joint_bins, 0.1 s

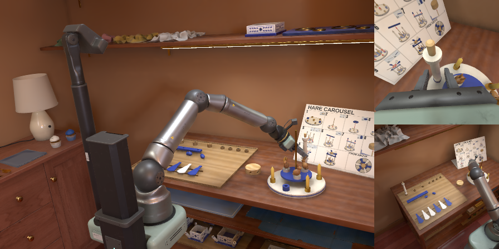R joints 1 55 -39 79 5 16 39, 682 -392 896, 36 -61 -70, -86 -51 1, 38. Torso joints 470. Camera -850 -786 1594, 79 53 -32, 52 -85 -10

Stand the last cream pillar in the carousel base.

122 124 126 138 127 125 129 89 128
